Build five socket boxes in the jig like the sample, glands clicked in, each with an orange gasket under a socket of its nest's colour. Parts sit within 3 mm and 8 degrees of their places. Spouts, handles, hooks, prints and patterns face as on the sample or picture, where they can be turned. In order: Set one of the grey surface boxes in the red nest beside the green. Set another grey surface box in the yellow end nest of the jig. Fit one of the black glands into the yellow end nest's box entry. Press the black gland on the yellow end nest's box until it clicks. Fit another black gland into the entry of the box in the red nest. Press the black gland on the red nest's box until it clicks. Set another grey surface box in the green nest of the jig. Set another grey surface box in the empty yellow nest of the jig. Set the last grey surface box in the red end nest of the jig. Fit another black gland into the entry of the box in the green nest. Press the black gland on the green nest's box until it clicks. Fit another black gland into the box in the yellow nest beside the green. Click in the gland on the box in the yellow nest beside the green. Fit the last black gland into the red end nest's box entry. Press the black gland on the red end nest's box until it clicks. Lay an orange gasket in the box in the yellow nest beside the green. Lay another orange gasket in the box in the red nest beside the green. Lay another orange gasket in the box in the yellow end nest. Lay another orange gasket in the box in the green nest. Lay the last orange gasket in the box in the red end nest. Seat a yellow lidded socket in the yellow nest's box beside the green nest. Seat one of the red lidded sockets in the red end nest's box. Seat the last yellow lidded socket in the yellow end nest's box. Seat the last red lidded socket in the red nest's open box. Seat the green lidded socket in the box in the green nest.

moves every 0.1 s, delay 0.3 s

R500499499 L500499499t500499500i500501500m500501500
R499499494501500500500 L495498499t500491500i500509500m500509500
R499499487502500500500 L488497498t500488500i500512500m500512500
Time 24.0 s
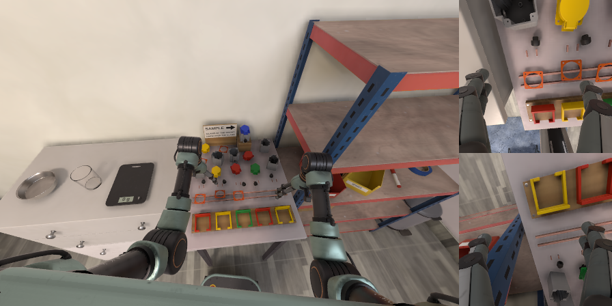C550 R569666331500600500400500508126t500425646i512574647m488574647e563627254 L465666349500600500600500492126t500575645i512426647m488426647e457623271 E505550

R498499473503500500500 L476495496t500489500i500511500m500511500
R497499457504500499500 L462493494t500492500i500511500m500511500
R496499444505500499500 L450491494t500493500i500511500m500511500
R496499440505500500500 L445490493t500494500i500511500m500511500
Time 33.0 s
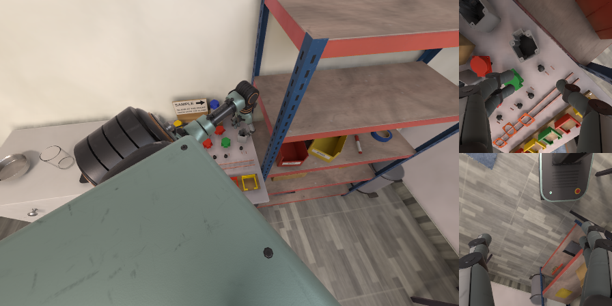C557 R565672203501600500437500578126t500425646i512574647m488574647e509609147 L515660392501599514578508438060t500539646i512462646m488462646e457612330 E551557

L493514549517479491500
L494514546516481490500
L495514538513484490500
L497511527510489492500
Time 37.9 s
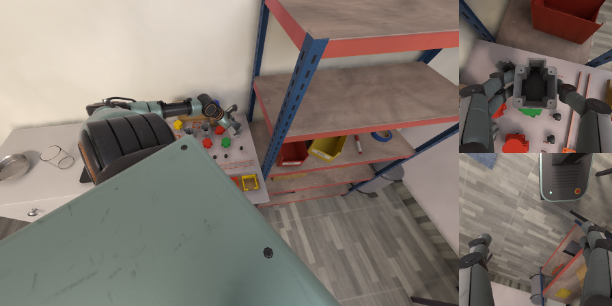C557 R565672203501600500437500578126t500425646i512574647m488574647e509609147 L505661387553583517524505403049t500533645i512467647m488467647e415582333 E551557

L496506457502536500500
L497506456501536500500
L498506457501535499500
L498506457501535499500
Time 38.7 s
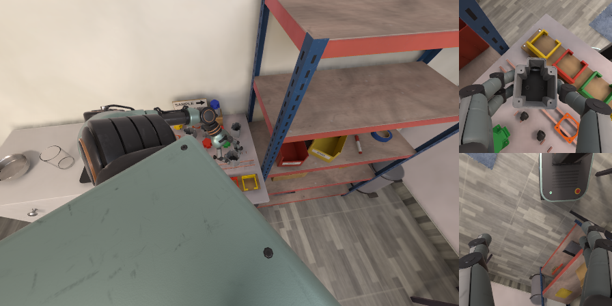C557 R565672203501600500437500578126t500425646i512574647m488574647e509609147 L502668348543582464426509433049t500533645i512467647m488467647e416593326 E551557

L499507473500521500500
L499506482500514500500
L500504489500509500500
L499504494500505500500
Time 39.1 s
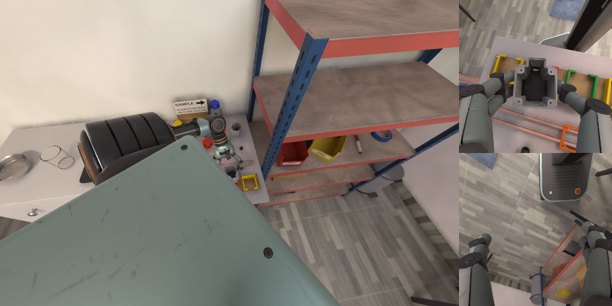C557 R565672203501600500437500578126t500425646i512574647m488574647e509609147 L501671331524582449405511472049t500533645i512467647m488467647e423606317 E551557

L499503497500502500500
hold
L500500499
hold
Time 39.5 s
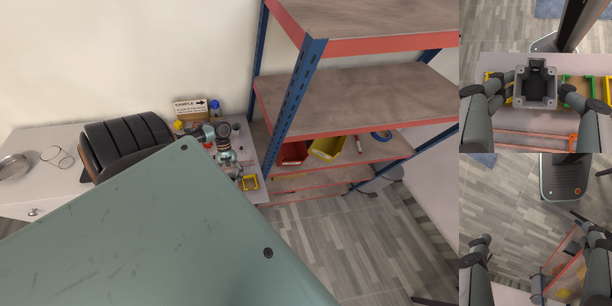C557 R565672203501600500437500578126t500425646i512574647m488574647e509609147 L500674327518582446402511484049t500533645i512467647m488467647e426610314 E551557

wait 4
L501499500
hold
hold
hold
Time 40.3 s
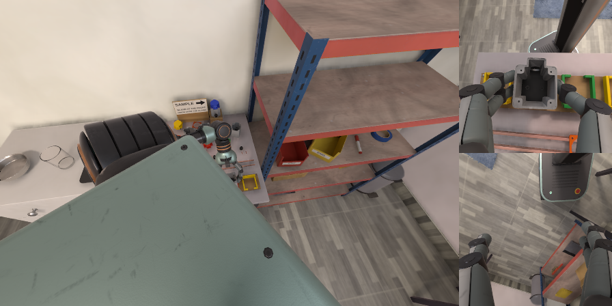C557 R565672203501600500437500578126t500425646i512574647m488574647e509609147 L500674327518582446402511484049t500533645i512467647m488467647e426610314 E551557

L500504499
L501509499
L501510499
L500510500
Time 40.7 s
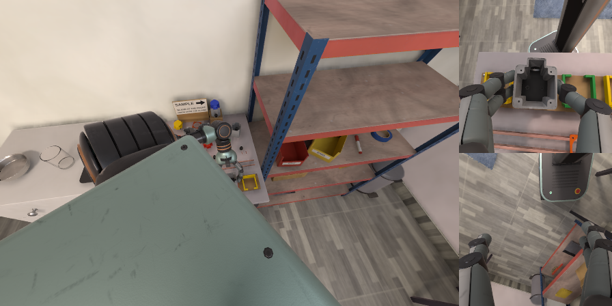C557 R565672203501600500437500578126t500425646i512574647m488574647e509609147 L500675327518582446402511484049t500533645i512467647m488467647e427611314 E551557

L499508501
L499506502
L498504501
L498503500500500501500
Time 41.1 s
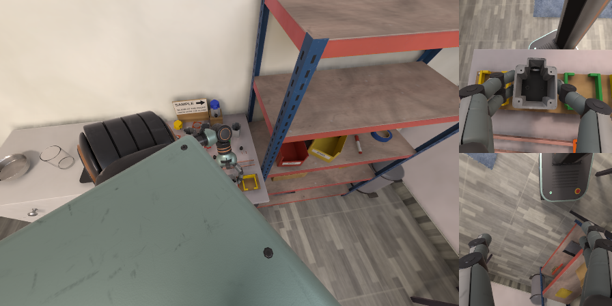C557 R565672203501600500437500578126t500425646i512574647m488574647e509609147 L500679327518582446402511484049t500533645i512467647m488467647e429613312 E551557

L500504500500500504500
L503504501499500507500
L504504500499500507500
L504503500500500506500
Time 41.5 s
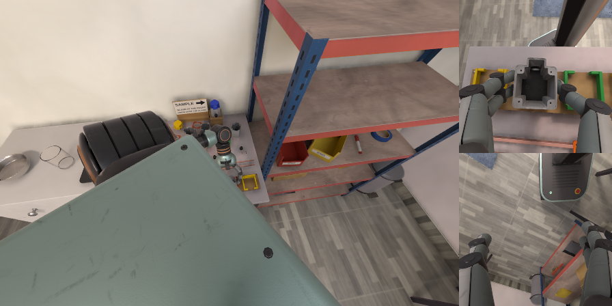C557 R565672203501600500437500578126t500425646i512574647m488574647e509609147 L500681328516583446402509484049t500533645i512467647m488467647e431614311 E551557

hold
L501500500500500501500
hold
hold
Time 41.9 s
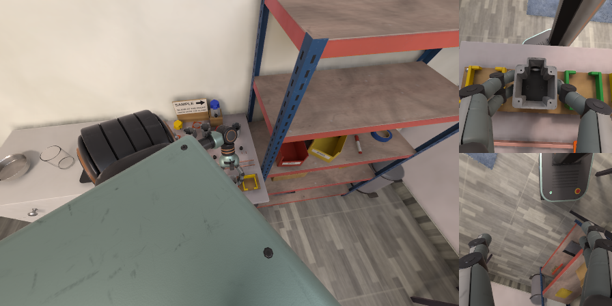C557 R565672203501600500437500578126t500425646i512574647m488574647e509609147 L501683328509583445401500484049t500533645i512467647m488467647e437618310 E551557

Lt500490498i500508499m500508499
Lt500496500i500503500m500503500
Lt500501500i500499500m500499500
Lt500502500i500498500m500498500
Lt500503500i500497500m500497500
Lt500504500i500496500m500496500
L500500499t500504500
hold
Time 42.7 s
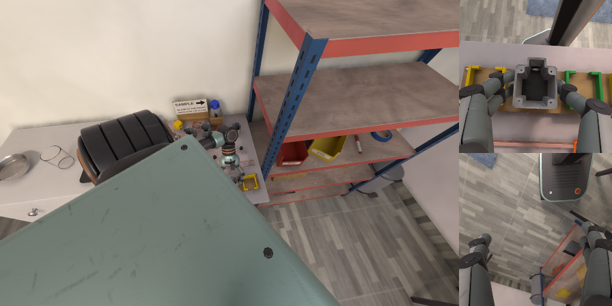C557 R565672203501600500437500578126t500425646i512574647m488574647e509609147 L501683328509583445401500484053t500536645i512465647m488465647e437618310 E551557

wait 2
L500498500
L500492500
L500485499
L499479499
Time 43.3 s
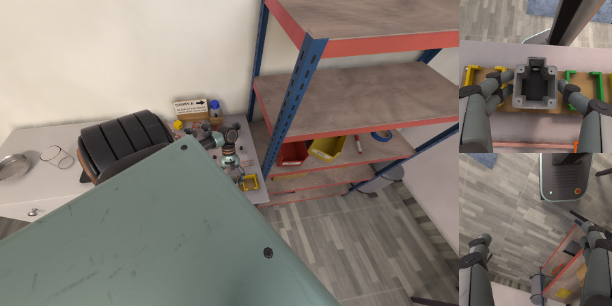C557 R565672203501600500437500578126t500425646i512574647m488574647e509609147 L501683328509583445401500484060t500539645i512462647m488462647e437618310 E551557

L499476500500499501500
L500482508501493505500
L502491517502486509500
L503496526503479513500
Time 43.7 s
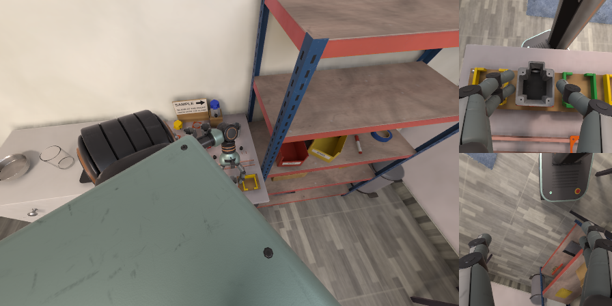C557 R565672203501600500437500578126t500425646i512574647m488574647e509609147 L501676328509583445401500484060t500539645i512462647m488462647e433615313 E551557

L503497532504474516500
L503498536505470517500
L503498536505469517500
L503498537505468517500
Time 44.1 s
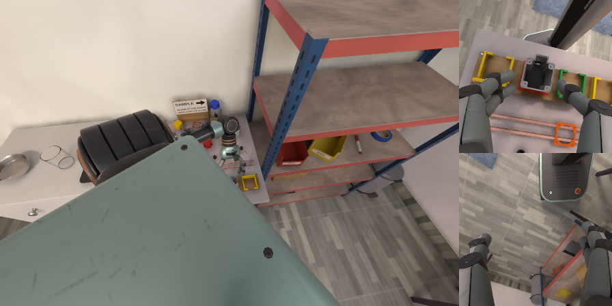C557 R565672203501600500437500578126t500425646i512574647m488574647e509609147 L502672337508586450410485460060t500539645i512462647m488462647e436613319 E551557

L503499536506468516500
L503499536506467514500
L503499537506466514500
L503499536506467513500
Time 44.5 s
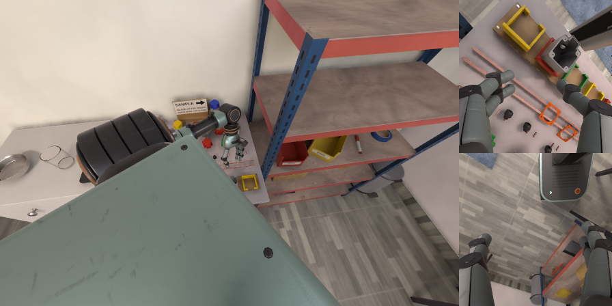C557 R565672203501600500437500578126t500425646i512574647m488574647e509609147 L503672354506591460444470423060t500539645i512462647m488462647e442612324 E551557

L504499537507466512500
L503500536507467510500
L503500535507466509500
L503500536507465509500
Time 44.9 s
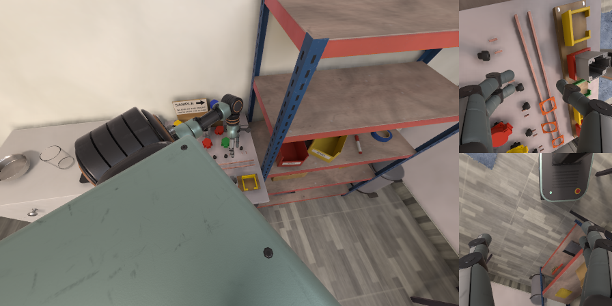C557 R565672203501600500437500578126t500425646i512574647m488574647e509609147 L505672371505596471496471404060t500539645i512462647m488462647e450610330 E551557

L503500536507466508500
L503500537508465507500
L503500535508466506500
L503501534507466504500
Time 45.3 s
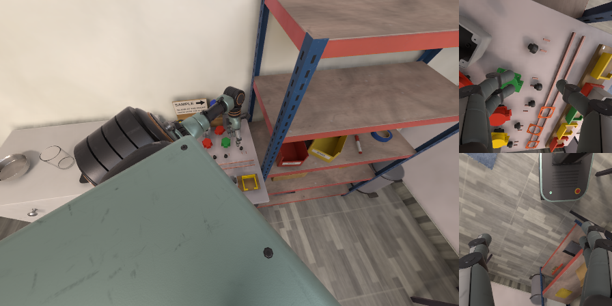C557 R565672203501600500437500578126t500425646i512574647m488574647e509609147 L506673387503598482548483414060t500539645i512462647m488462647e459608335 E551557

L503502531507469503500
L502502525506475502500
L501502517505482501500
L500501511504488501500
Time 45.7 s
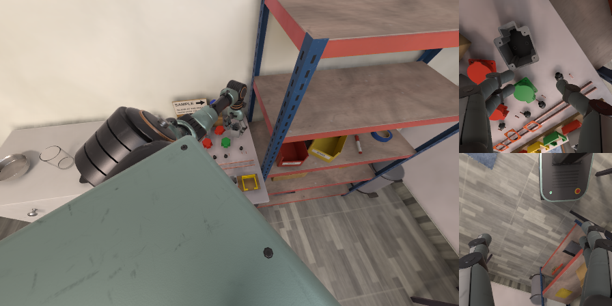C557 R565672203501600500437500578126t500425646i512574647m488574647e509609147 L507674404501600493586495449060t500539645i512462647m488462647e468603340 E551557

L500501506502493501500
L500501503501496500500
L500501501
hold
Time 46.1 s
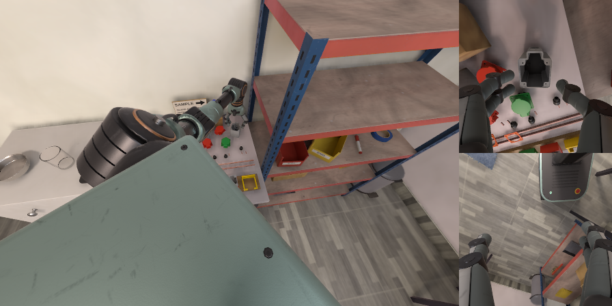C557 R565672203501600500437500578126t500425646i512574647m488574647e508609147 L508675411500600499596500471060t500539645i512462647m488462647e473601342 E551557

hold
hold
hold
hold
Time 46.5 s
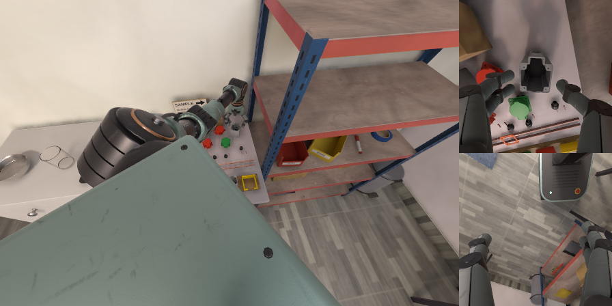C557 R565672203501600500437500578126t500425646i512574647m488574647e509609147 L508676412500600500597500474060t500539645i512462647m488462647e474600342 E551557

hold
L499498498
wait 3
L500507499
L500515499
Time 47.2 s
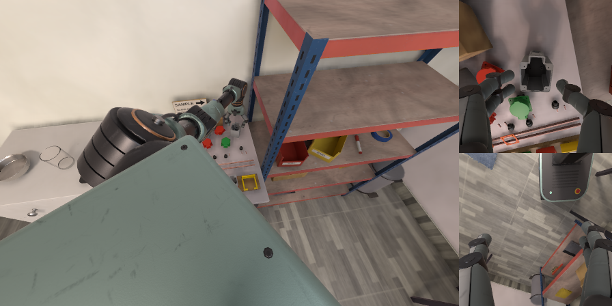C557 R565672203501600500437500578126t500425646i512574647m488574647e509609147 L508676412500600500597500474060t500539645i512462647m488462647e473600342 E551557

L500517498
L500515498
L500510499
L499504499
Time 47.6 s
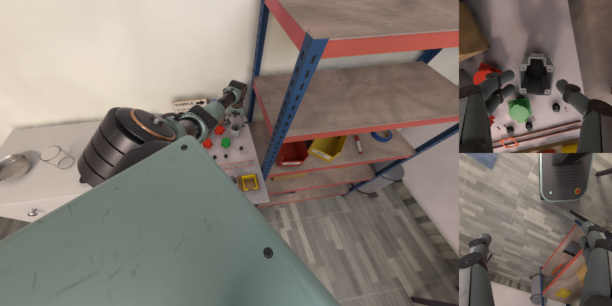C557 R565672203501600500437500578126t500425646i512574647m488574647e509609147 L508680412500600500597500474060t500539645i512462647m488462647e476599342 E551557

L499500499
hold
hold
hold
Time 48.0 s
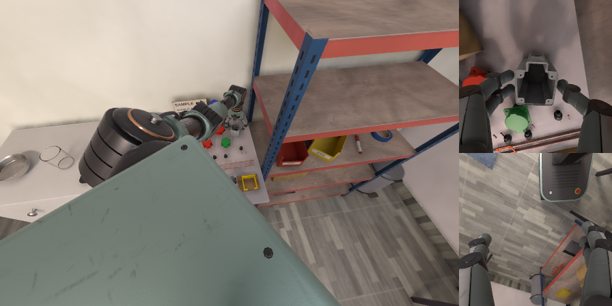C557 R565672203501600500437500578126t500425646i512574647m488574647e508609147 L508684412500600500597500474060t500539645i512462647m488462647e478598343 E551557

Lt500496500i500504500m500504500
Lt500493500i500506500m500506500
Lt500496500i500503500m500503500
Lt500497500i500503500m500503500
Lt500500499i500501500m500505500
Lt500499500
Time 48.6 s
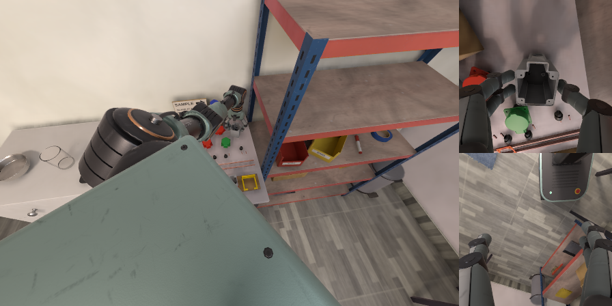C557 R565672203501600500437500578126t500425646i512574647m488574647e508609147 L507684412500600500597500474052t500535646i512465647m488465647e478598343 E551557

Lt500495499i500503499m500502499
Lt500489499i500507499m500505499
Lt500485497i500510498m500509498
Lm500510498
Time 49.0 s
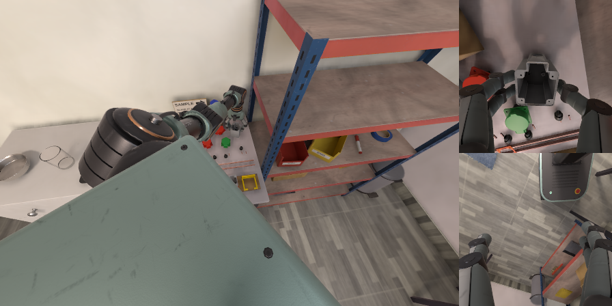C557 R565672203501600500437500578126t500425646i512574647m488574647e508609147 L507684412500600500597500474051t500535645i512466647m488467647e478598343 E551557

L500498499t500486497i500511498m500511498
L500493499
L500487497500501500500
L501486493501506500500
L502488486501513501500
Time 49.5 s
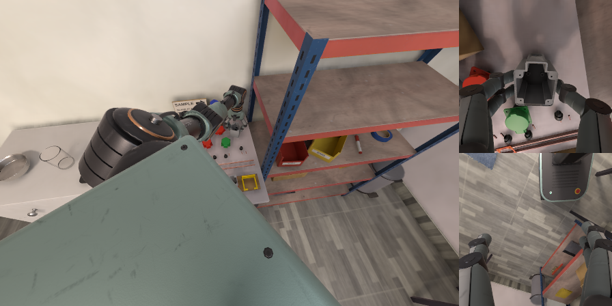C557 R565672203501600500437500578126t500425646i512574647m488574647e508609147 L508684412500600500597500474049t500533645i512467646m488467647e478599343 E551557

L504491475500522501500
L505492467500530501500
L506493462500534501500
L507493461501536501500
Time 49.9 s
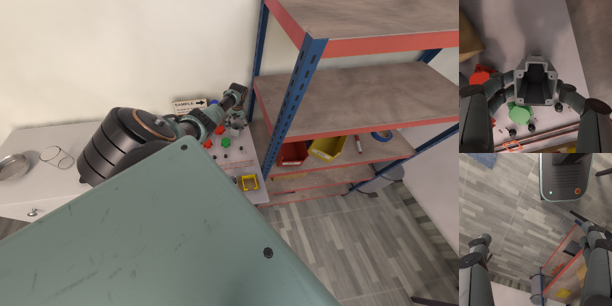C557 R565672203501600500437500578126t500425646i512574647m488574647e509609147 L508679408499600501592501461049t500533645i512467646m488467647e470605338 E551557

L507494461501536501500
L507495462501536501500
L507495462501536501500
L507495461501536500500
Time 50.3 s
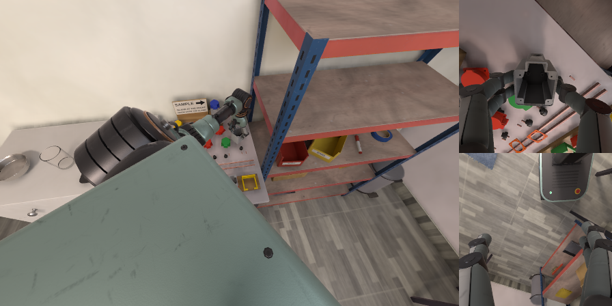C557 R565672203501600500437500578126t500425646i512574647m488574647e509609147 L511676392498600503560503420049t500533645i512467646m488467647e461613328 E551557

L506495461501536500500
L506495461501536500500
L506495461500537500500
L506495462501536500500
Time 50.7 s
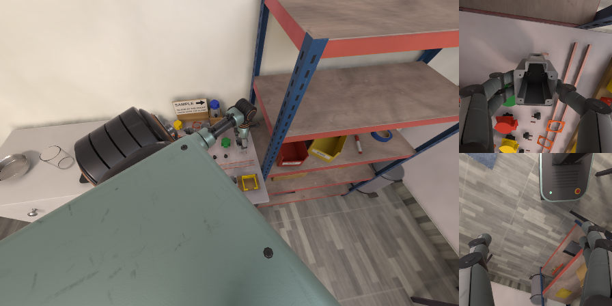C557 R565672203500600500437500578126t500425646i512574647m488574647e509609147 L514675376500600506510506401049t500533645i512467646m488467647e455619318 E551557

L506495462501535500500
L506495462501536500500
L506495462501537499500
L506496462500536499500
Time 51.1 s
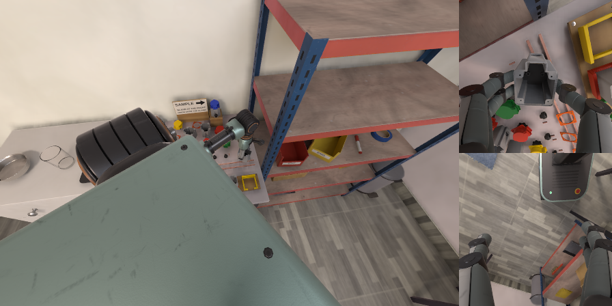C557 R565672203501600500437500578126t500425646i512574647m488574647e509609147 L517673359503600507457508410049t500533645i512467646m488467647e452623307 E551557

L506497462500535499500
L506498466501533499500
L504499473500527499500
L503501481500519500500
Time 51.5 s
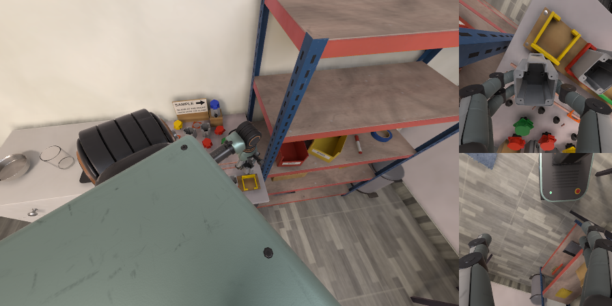C557 R565672203501600500437500578126t500425646i512574647m488574647e509609147 L520671343508600505416509446049t500533645i512467646m488467647e452626293 E551557

L502503487500513500500
L501503492500508500500
L500502496
L500502498499501500500
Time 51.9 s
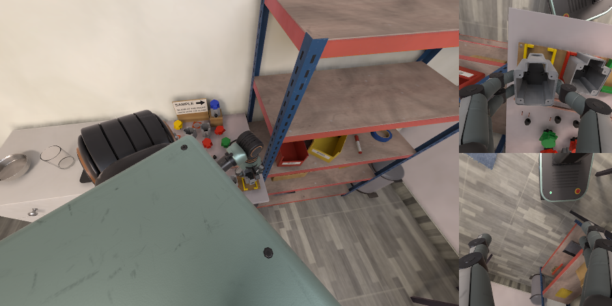C557 R565672204501600500437500578126t500425646i512574647m488574647e509609147 L522671332510599503403511480049t500533645i512467646m488467647e453628284 E551557

hold
hold
hold
hold
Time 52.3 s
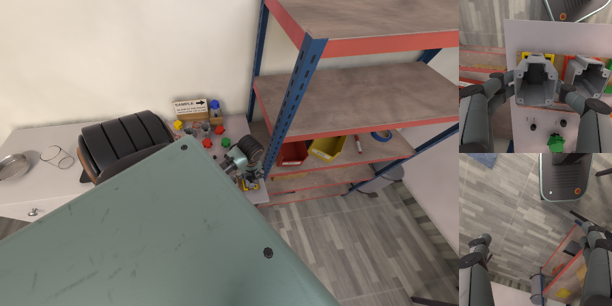C557 R565672203501600500437500578126t500425646i512574647m488574647e509609147 L522673330510599501402511485049t500533645i512467646m488467647e454628283 E551557

hold
L500500501
hold
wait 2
L499504500500500499500
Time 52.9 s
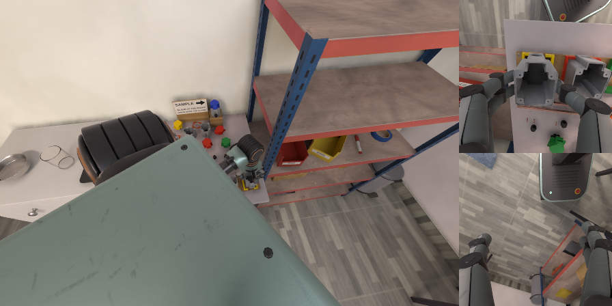C557 R565672203501600500437500578126t500425646i512574647m488574647e509609147 L523673331510599501402511484049t500533645i512467646m488467647e454628283 E551557

L499509500
L499511500
L499510501
L499509502
L499506502
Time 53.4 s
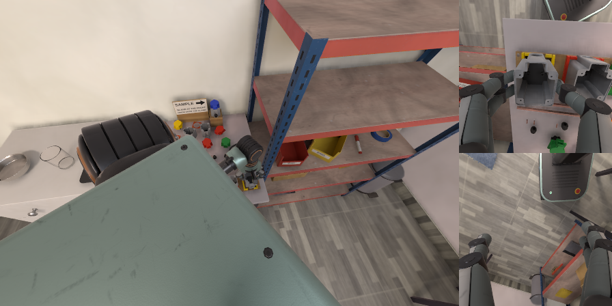C557 R565672203501600500437500578126t500425646i512574647m488574647e509609147 L523676331511599501402511484049t500533645i512467646m488467647e453627283 E551557

L498504501
L497503500500500501500
L500504500500500504500
L503504501499500507500
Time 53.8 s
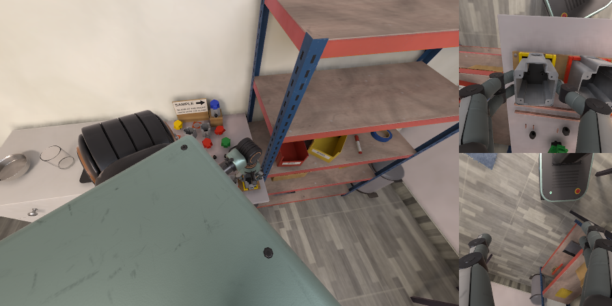C557 R565672203501600500437500578126t500425646i512574647m488574647e509609147 L522679332511599501402511484049t500533645i512467646m488467647e452627283 E551557

L504504501499500507500
L504503500499500506500
hold
hold
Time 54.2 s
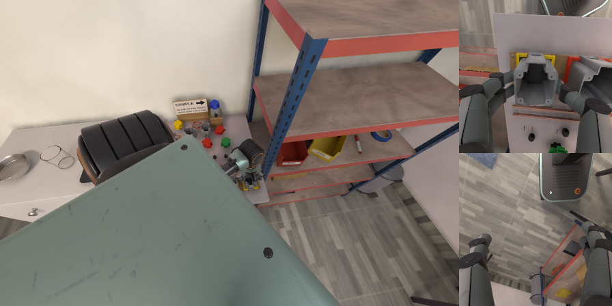C557 R565672204501600500437500578126t500425646i512574647m488574647e509609147 L523681332505600500401505485048t500533645i512467646m488467647e458628283 E551557

hold
Lt500493499i500506499m500506499
Lt500501500i500501500m500501500
Lt500502500i500498500m500498500
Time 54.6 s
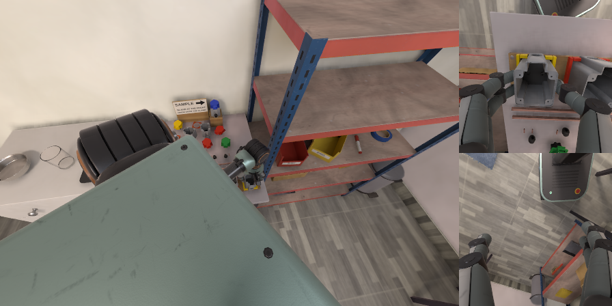C557 R565672204501600500437500578126t500425646i512574647m488574647e509609147 L523682331501600499401501485048t500533645i512467646m488467647e461628283 E551557

Lt500502500i500497500m500497500
Lt500503500i500496500m500496500
L500500500t500505500i500496500m500496500
L500500500
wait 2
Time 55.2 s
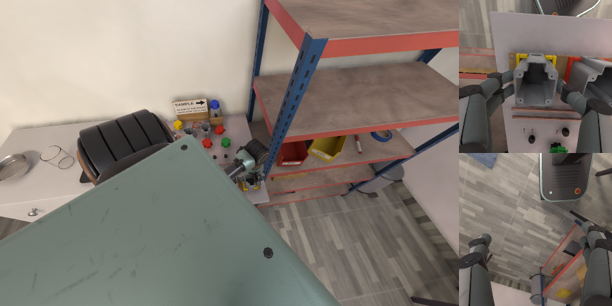C557 R565672203501600500437500578126t500425646i512574647m488574647e509609147 L523682331501600499401501484057t500537645i512463646m488463647e461628283 E551557

hold
L499495500
L499488500
L499483500
L500481500
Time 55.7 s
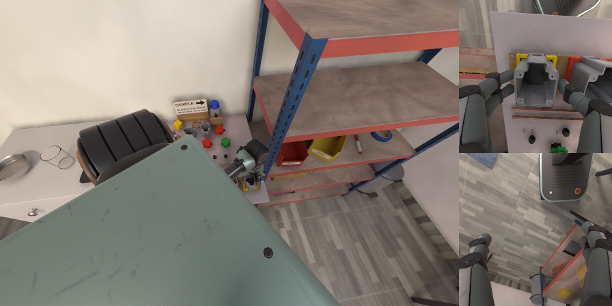C557 R565672203501600500437500578126t500425646i512574647m488574647e509609147 L523681332501600499401501484061t500540645i512461646m488462647e461628283 E551557

L499485506499503500500
L497492517498507500500
L494499531497511501500
L492503546496516501500
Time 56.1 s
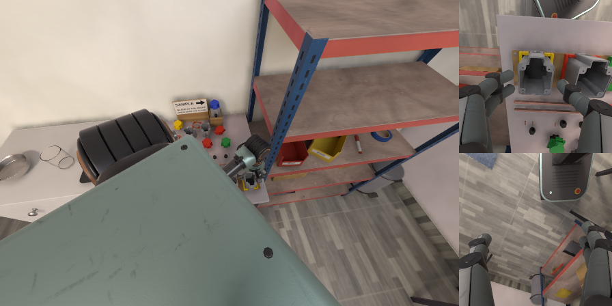C557 R565672204501600500437500578126t500425646i512574647m488574647e509609147 L523674333501600499401501486061t500540645i512461646m488461647e461628285 E551557

L490505555495520500500
L490506559494521499500
L490508556494520498500
L490510556495520498500
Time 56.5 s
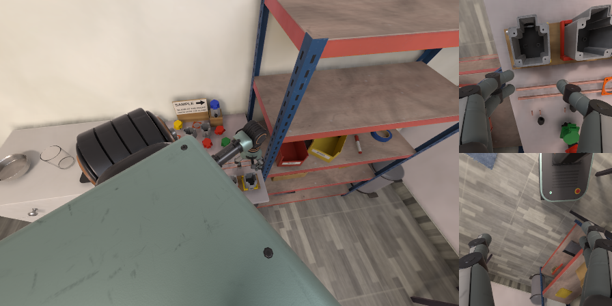C557 R565672203501600500437500578126t500425646i512574647m488574647e509609147 L520675351499600493400500510061t500540645i512461646m488461647e458624307 E551557

L491512549496518498500
L493513536497513499500
L495512523498509499500
L497510513500506499500
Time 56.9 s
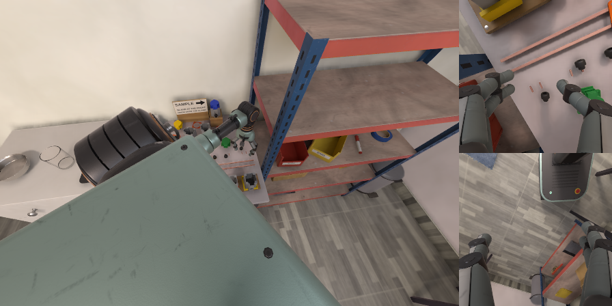C557 R565672203501600500437500578126t500425646i512574647m488574647e509609147 L516680375499599485407505538061t500540645i512461646m488461647e464616325 E551557

L498508506
L499505501
L500501499500500500500
hold
